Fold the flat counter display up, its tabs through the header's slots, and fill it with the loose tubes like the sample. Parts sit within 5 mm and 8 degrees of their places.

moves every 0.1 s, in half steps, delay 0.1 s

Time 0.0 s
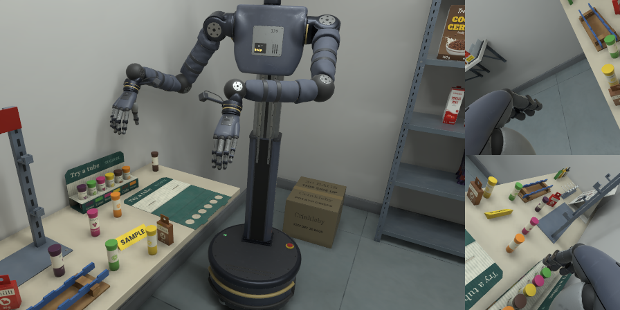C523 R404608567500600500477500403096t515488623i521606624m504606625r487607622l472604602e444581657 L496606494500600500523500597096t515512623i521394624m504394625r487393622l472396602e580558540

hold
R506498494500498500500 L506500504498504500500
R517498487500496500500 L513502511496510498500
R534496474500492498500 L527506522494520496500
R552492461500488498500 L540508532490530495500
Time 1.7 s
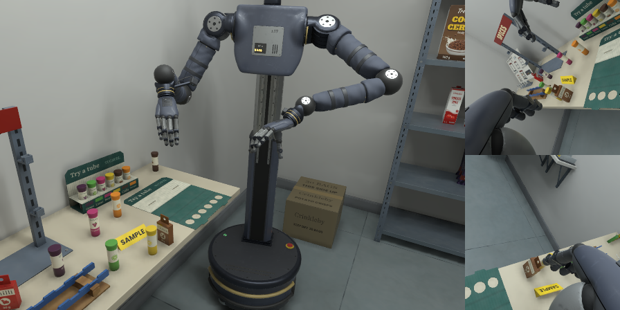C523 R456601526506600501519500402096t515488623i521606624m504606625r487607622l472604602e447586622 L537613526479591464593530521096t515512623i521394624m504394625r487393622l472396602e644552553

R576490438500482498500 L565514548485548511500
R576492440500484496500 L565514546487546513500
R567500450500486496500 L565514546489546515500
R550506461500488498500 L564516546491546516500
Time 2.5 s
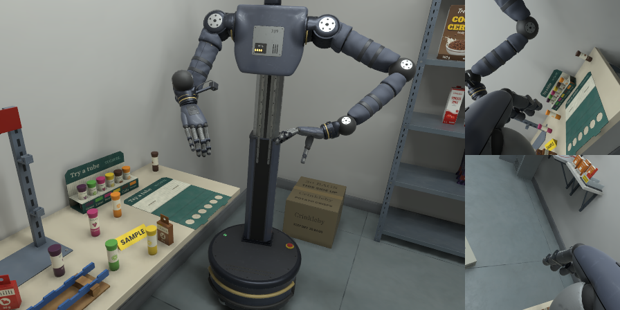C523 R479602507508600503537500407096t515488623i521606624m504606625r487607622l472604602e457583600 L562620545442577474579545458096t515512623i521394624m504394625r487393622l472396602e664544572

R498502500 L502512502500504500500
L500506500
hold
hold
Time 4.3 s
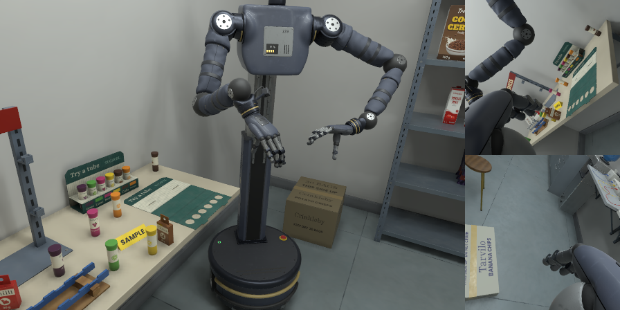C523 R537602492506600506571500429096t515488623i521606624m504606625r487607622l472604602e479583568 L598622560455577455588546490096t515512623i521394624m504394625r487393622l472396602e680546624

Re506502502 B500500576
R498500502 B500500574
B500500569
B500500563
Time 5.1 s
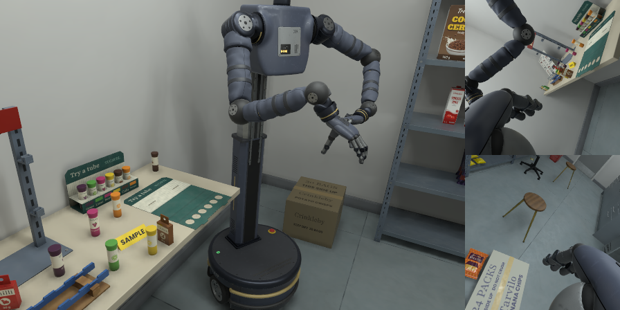C523 R596602501503600508593500464096t515488623i521606624m504606625r487607622l472604602e514584548 L625622588477577440585546526096t515512623i521394624m504394625r487393622l472396602e674546680

L498500498 B500500519
B500500508
R498500498500502500500 L498500498 B506500501
B518500499
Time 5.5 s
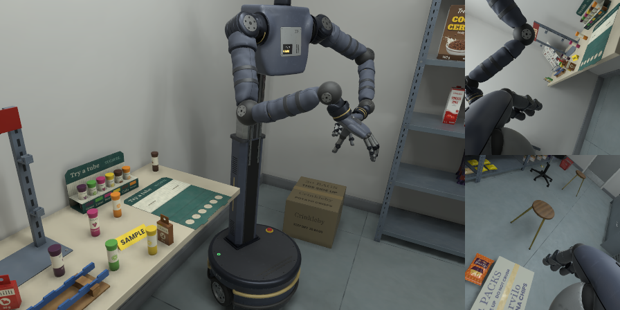C523 R605602504502600509596500470096t515488623i521606624m504606625r487607622l472604602e519584547 L628622593481577439583546532096t515512623i521394624m504394625r487393622l472396602e671546688

B532500499
R507506490 B545500499
B554500500
B557500500
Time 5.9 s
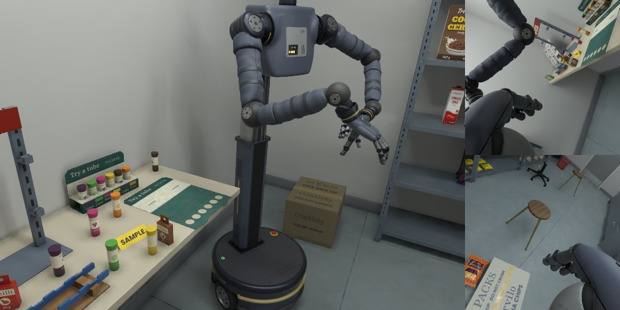C523 R611601495503600508595500469096t515488623i521606624m504606625r487607622l472604602e527584537 L634622584481577439583546531096t515512623i521394624m504394625r487393622l472396602e679546677

B557500500
B552500499
B544500499
B532500500
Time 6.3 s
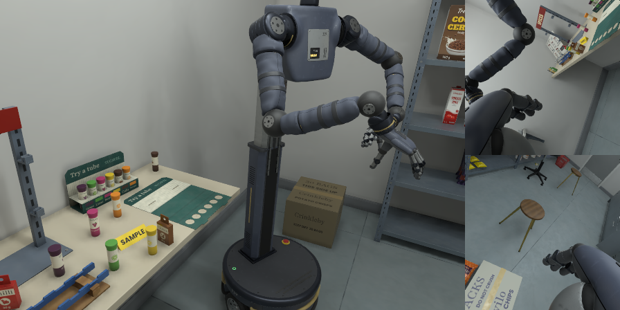C523 R627602473502600509595500469096t515488623i521606624m504606625r487607622l472604602e542584517 L651622563480577439583546532096t515512623i521394624m504394625r487393622l472396602e694546657

B518500500
B506500499
B500500495
B499500489
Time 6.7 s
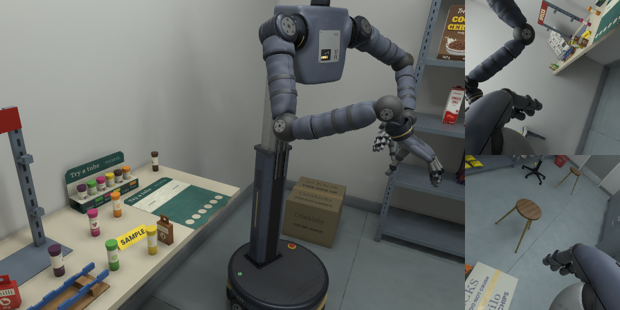C523 R633603465502600509595501469096t515488623i521606624m504606625r487607622l472604602e547584509 L657623555480577439583546532096t515512623i521394624m504394625r487393622l472396602e700546650

B499500482
B500500476
B501500470
R498502498 B501500465
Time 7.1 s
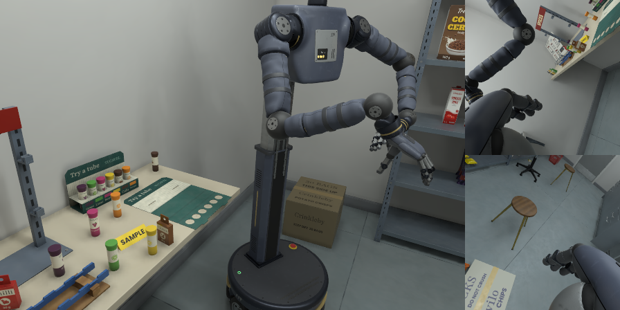C523 R625602464503600508593500465096t515488623i521606624m504606625r487607622l472604602e542584511 L653622552478577440585546527096t515512623i521394624m504394625r487393622l472396602e702546644

B500500459
L496498502 B499500454
B499500449
B500500445
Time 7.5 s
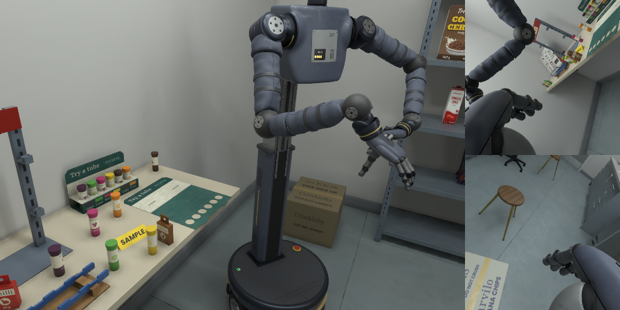C523 R608602459504600508588500453096t515488623i521606624m504606625r487607622l472604602e531584516 L647622542470577443587546517096t515512623i521394624m504394625r487393622l472396602e706546627

R500500498 B501500440
B500500435
R498500498 B500500431
B500500429
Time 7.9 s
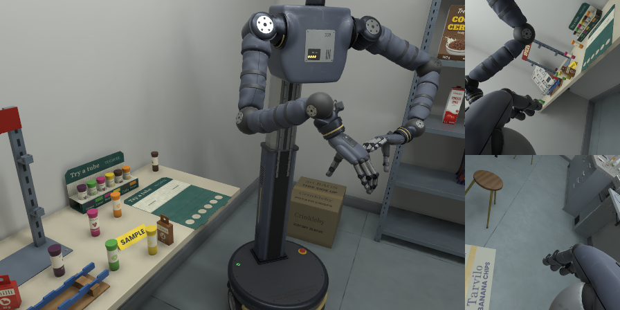C523 R581602454505600507578500438096t515488623i521606624m504606625r487607622l472604602e516584525 L635622529460577450589546500096t515512623i521394624m504394625r487393622l472396602e709546603

B500500426
B500500423
R500500502 B500500420
B500500418
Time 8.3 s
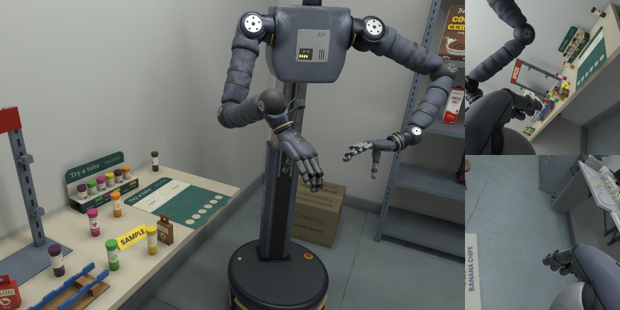C523 R547602457507600506562500422096t515488623i521606624m504606625r487607622l472604602e500584539 L617622518450577460587546480096t515512623i521394624m504394625r487393622l472396602e705546572

L498500500 B500500417
B500500417
B500500416
B500500416
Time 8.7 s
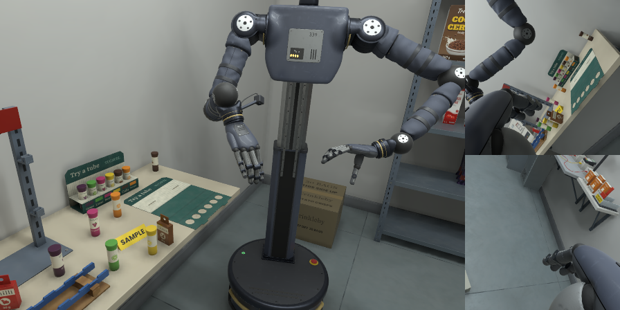C523 R512602468508600504541500409096t515488623i521606624m504606625r487607622l472604602e487584560 L594622509442577474579546459096t515512623i521394624m504394625r487393622l472396602e694546540

B500500416
B500500417
B500500418
B500500421
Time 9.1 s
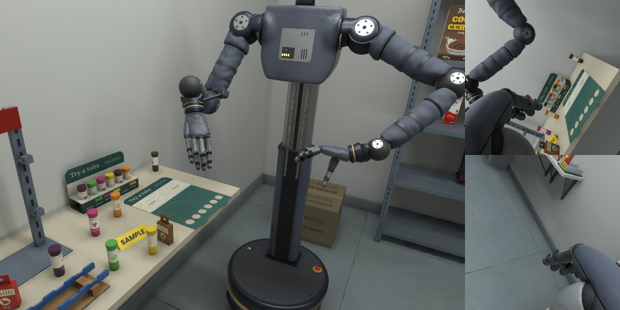C523 R480602488509600502516500401096t515488623i521606624m504606625r487607622l472604602e480584583 L570622507437577490566546440096t515512623i521394624m504394625r487393622l472396602e674546511

B500500423
B500500426
B500500429
B500500432
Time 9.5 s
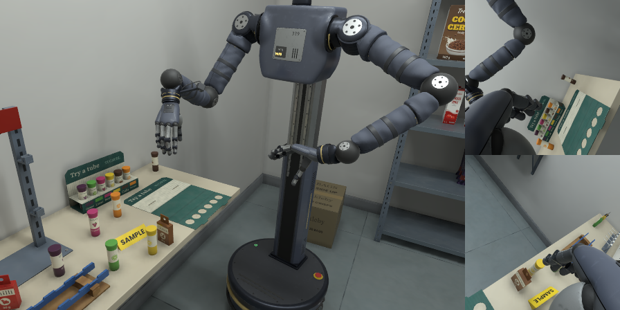C523 R456602513509600499492500400096t515488623i521606624m504606625r487607622l472604602e478584606 L547622511436577505550546426096t515512623i521394624m504394625r487393622l472396602e649546490

B500500436
B500500440
L502500500 B500500445
B500500450
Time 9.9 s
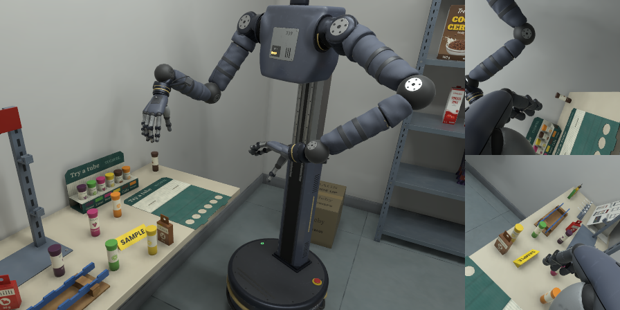C523 R441602539509600498472500404096t515488623i521606624m504606625r487607622l472604602e481584625 L530622518438577517534546418096t515512623i521394624m504394625r487393622l472396602e626546477

B500500455
R500500498 B500500460
B500500466
B500500472
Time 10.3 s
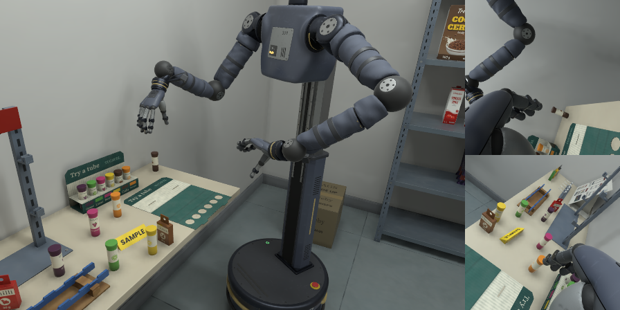C523 R433602558508600496459500409096t515488623i521606624m504606625r487607622l472604602e485584638 L519622525442577526522546414096t515512623i521394624m504394625r487393622l472396602e608546470

R502498498 B500500478
B500500484
L502500498 B500500490
R500500498 B500500495
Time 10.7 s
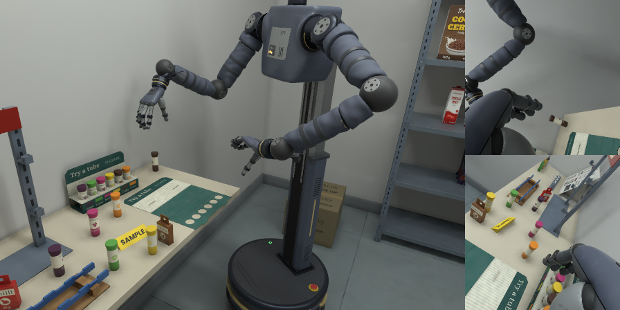C523 R430602568508600496452500412096t515488623i521606624m504606625r487607622l472604602e488584644 L513622529444577530516546413096t515512623i521394624m504394625r487393622l472396602e598546468

hold
hold
hold
R500504500 L500506500
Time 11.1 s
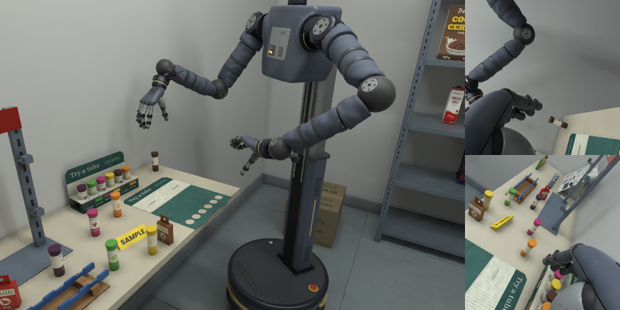C523 R430602569508600496452500412096t515488623i521606624m504606625r487607622l472604602e488584644 L513622529444577531515546413096t515512623i521394624m504394625r487393622l472396602e597546468

R500516500e500516500 L500516500e500516500
R500528500e500530500 L500526502e500528500
R500538500e500538500 L500536500e500536500
R500544500e502540502 L500546498e500542502
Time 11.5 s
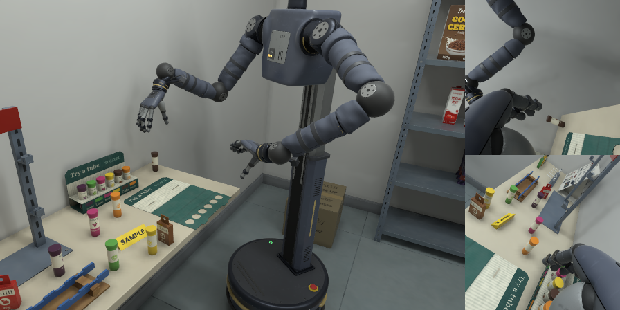C523 R430607569508600496452500412096t515488623i521606624m504606625r487607622l472604602e488587644 L513627529444577531515546413096t515512623i521394624m504394625r487393622l472396602e597549468

R500550500e504542502 L500550500e498546502
R500544502e502540500 L500542502e500542500
R502538502e500540500 L500538500e500538500
R502538500e500540500 L500538500e500538500
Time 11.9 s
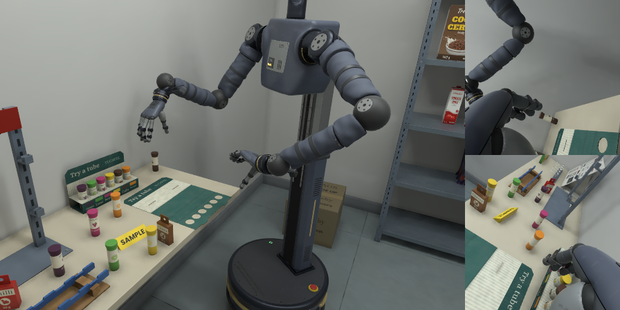C523 R430617569508600496452500412096t515488623i521606624m504606625r487607622l472604602e489596645 L513637529444577531515546413096t515512623i521394624m504394625r487393622l472396602e597559469

R500540500e500540500 L500540500e500540500
R500538500e500540500 L500538500e502540500
R500538500e500540500 L500540500e500540500
R500540500e500540500 L502540500e500540500
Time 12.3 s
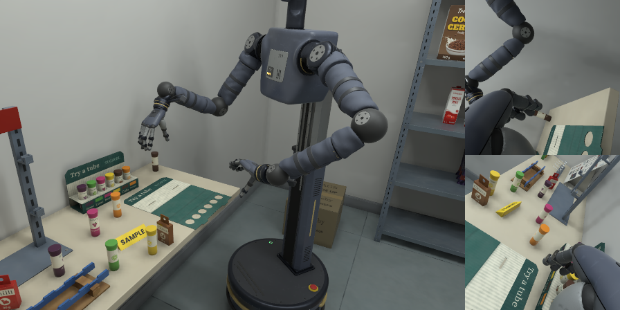C523 R430626569508600496452500412096t515488623i521606624m504606625r487607622l472604602e489605645 L513646529444577531515546413096t515512623i521394624m504394625r487393622l472396602e597568469

R500542500e500540500 L500540500e500540500
R500540500e500540500 L500538500e500540500
R500538500e500540500 L500538500e500538500
R500538500e500540500 L500538500e500538500
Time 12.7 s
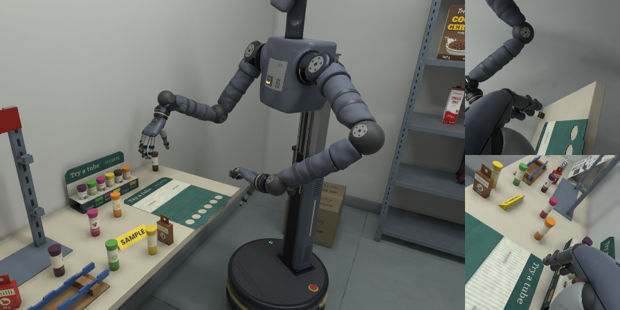C523 R430635569508600496452500412096t515488623i521606624m504606625r487607622l472604602e489614645 L513655529444577531515546413096t515512623i521394624m504394625r487393622l472396602e597577469

R500536500e500540500 L500538500e500538500
R500538500e500540500 L500538500e500540500
R500538500e498540500 L500538500e500538500
R500532500e496538500 L500532500e502534498
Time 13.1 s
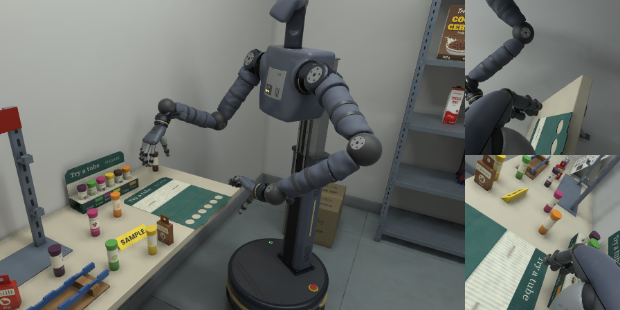C523 R430643569508600496452500412096t515488623i521606624m504606625r487607622l472604602e489623644 L513663529444577531515546413096t515512623i521394624m504394625r487393622l472396602e597585469

R500520502e496530500 L500520500e502524498
Re498514500 L500508500
L502502502
R500500500
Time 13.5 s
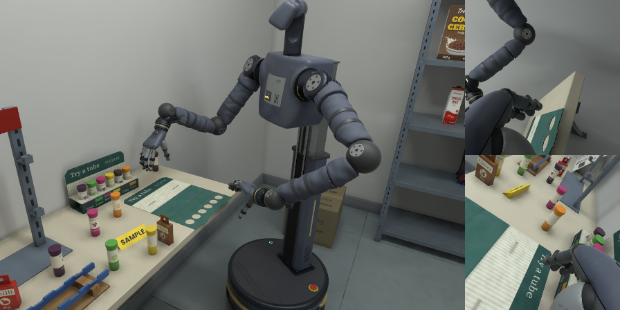C523 R430647569508600496452500412096t515488623i521606624m504606625r487607622l472604602e488629644 L513667529444577531515546413096t515512623i521394624m504394625r487393622l472396602e597591468

hold
hold
hold
Li499500500m500505500r500501500
Li497500500m500529496r500518501l500505503
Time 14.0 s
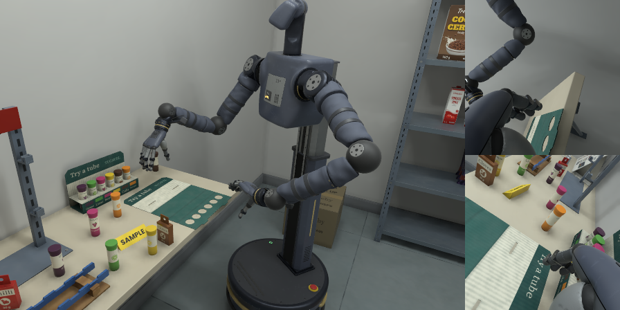C523 R430647569508600496452500412096t515488623i521606624m504606625r487607622l472604602e488629644 L513667529444577531515546413096t515512623i521394624m504394625r487393622l472396602e597591468

Li496500500m501553477r500547490l503533506
Li495500500m502552460r502562461l507560489
Lm502530456r503543450l507556460
Lm501510472r502517459l502528455
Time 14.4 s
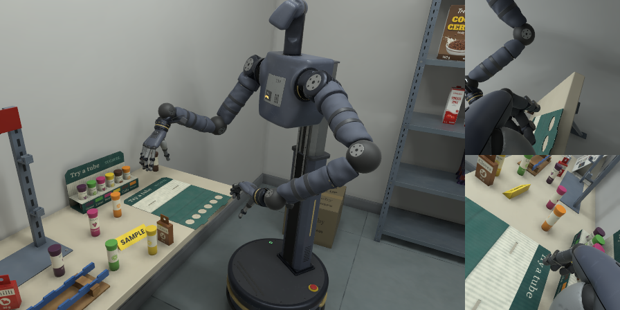C523 R430647569508600496452500412096t515488623i521606624m504606625r487607622l472604602e488629644 L513667529444577531515546413074t515512623i516395624m505452594r489454597l477446601e597591468

Lm500501489
Lm500500497r500500494l501500492
Lr500500497l501500496
Ll501500498
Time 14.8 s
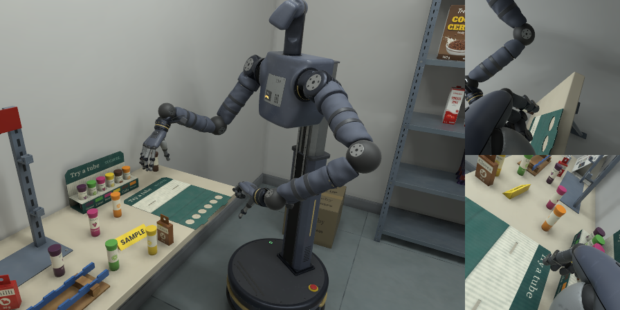C523 R430647569508600496452500412096t515488623i521606624m504606625r487607622l472604602e488629644 L513667529444577531515546413072t515512623i515395624m506456575r490460568l479462563e597591468

Ri499500500m500490500r500497501
Ri497500500m500466493r500476499l501488505 Ll500500499
Ri495500500m501445471r501442481l505457504
Ri495500500m502452457r502441455l507438480
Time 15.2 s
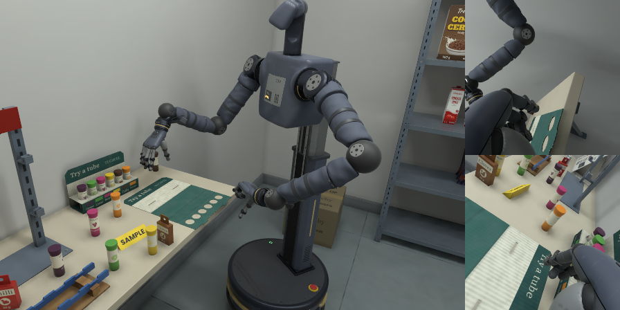C523 R430647569508600496452500412090t515488623i519606624m504581622r487589622l473596606e488629644 L513667529444577531515546413072t515512623i515395624m506456575r490460566l479461560e597591468

Rm501475462r503464451l505451456
Rl503479459
Rm501498493l501498479
Rm501499495l500502493
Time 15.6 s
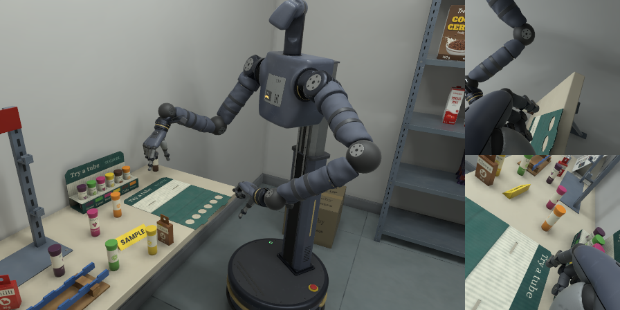C523 R430647569508600496452500412072t515488623i515605624m506544578r490540571l479538566e488629644 L513667529444577531515546413072t515512623i515395624m506456575r490460566l479461560e597591468

Rr500500498
Rr500500498l500501497
R500508500r500501496 L500508500
R500520500 L500520500
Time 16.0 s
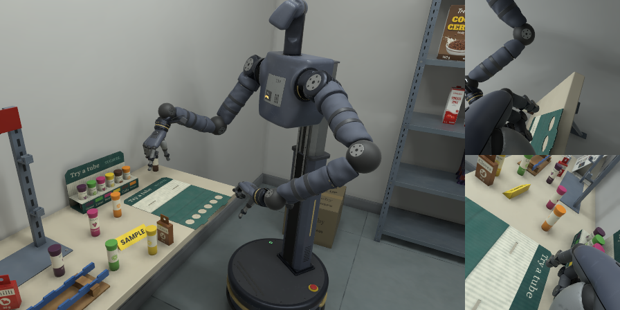C523 R430647569508600496452500412072t515488623i515605624m507543574r490540569l479539561e488629644 L513667529444577531515546413072t515512623i515395624m506456575r490460566l479461560e597591468

R502538498r500500498 L500536498
R502554498 L500552498
R502560498 L500558498
R502556498 L500556498
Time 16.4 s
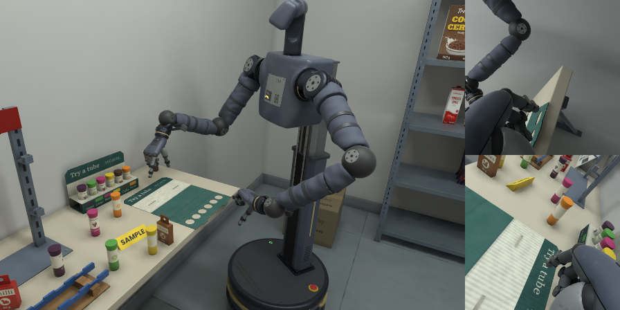C523 R430657569508600496452500412072t515488623i515605624m507543574r490540566l479539560e491630645 L513677529444577531515546413072t515512623i515395624m506456575r490460566l479461560e595596470

R502544498 L500542500
R500526500 L502526500
R500512500 L502512500
L500504500
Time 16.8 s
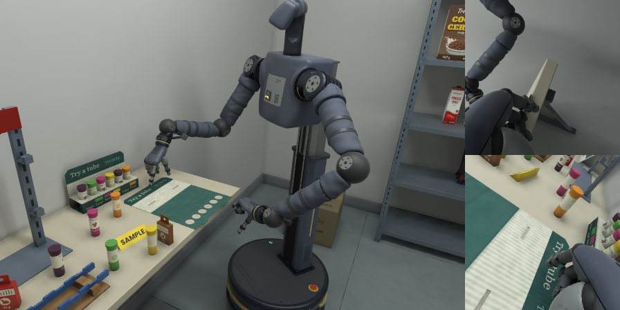C523 R430665568508600496452500412072t515488623i515605624m507543574r490540566l479539560e493632645 L513685528444577531515546413072t515512623i515395624m506456575r490460566l479461560e593602473

hold
L500500500
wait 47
R500508500500498500500
R500518502 L502498500
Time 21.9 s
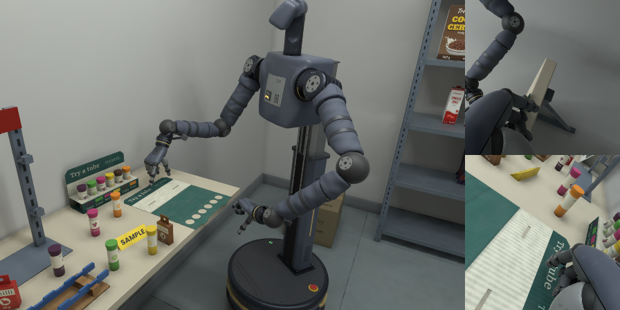C523 R430665568508600496452500412072t515488623i515605624m507543574r490540566l479539560e493632645 L513685528444577531515546413072t515512623i515395624m506456575r490460566l479461560e593602473

R500526502
R500530502
R500526500
R502518502
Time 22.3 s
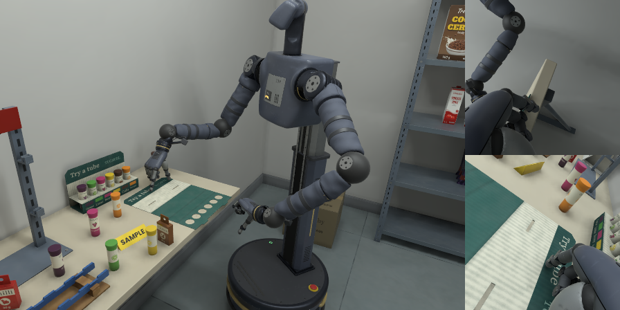C523 R430671569508600496453500412072t515488623i515605624m507543574r490540566l479539560e494632645 L513684528444577531515546413072t515512623i515395624m506456575r490460566l479461560e593602473

R509508511
R517504521
R522504527
R524504527500500500500
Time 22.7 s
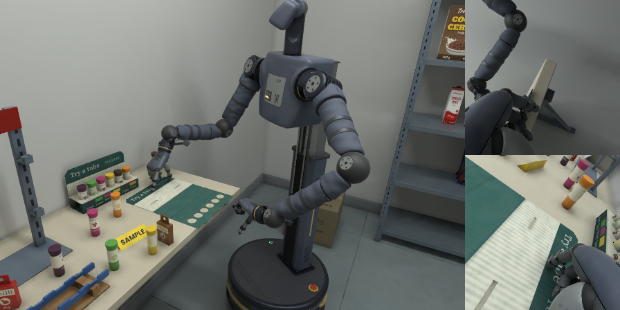C523 R433672571508600496453500412072t515488623i515606623m507543574r490540566l479539560e496633647 L513685528444577531515546413072t515512623i515395624m506456575r490460566l479461560e593602473

R517506519
Ri501499500
hold
hold
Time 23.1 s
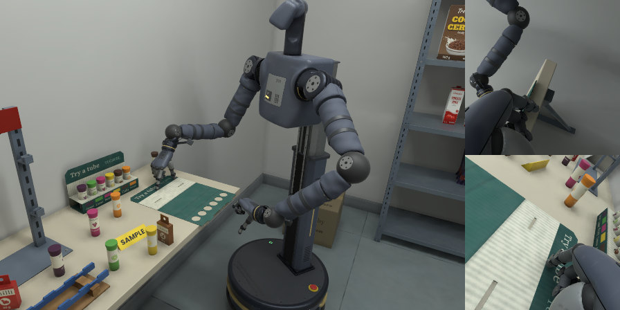C523 R435672574508600496453500412072t515488623i515606623m507543574r490540566l479539560e499634651 L513684528444577531515546413072t515512623i515395624m506456575r490460566l479461560e593602473

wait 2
R502506502i500498500
Ri500497501
Ri500495502
Ri500493502
Ri500492502
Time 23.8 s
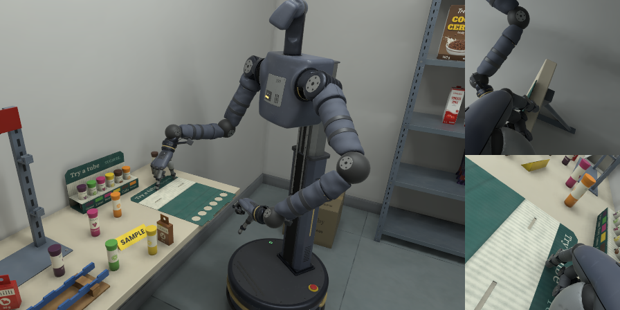C523 R435672574508600496452500412072t515487623i515605624m507543574r490540566l479539560e499634651 L513684528444577531515546413072t515512623i515395624m506456575r490460566l479461560e593602473

Ri500492502
Ri501492502
Rt501502501i501491503
Ri501490503
Ri500490502
hold
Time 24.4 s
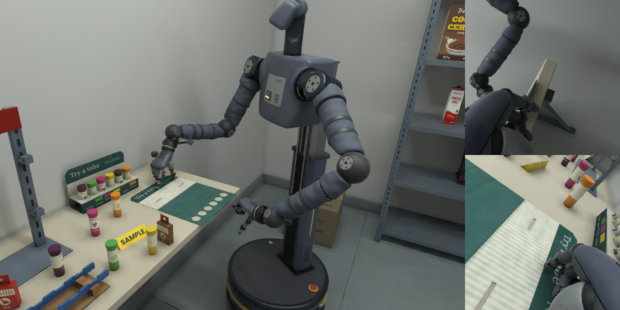C523 R435672574507600495452499412070t515487623i516600625m507543574r490540566l479539560e499634651 L513684528444577531515546413072t515512623i515395624m506456575r490460566l479461560e593602473

hold
Rt500502501
hold
hold
Rt500503501
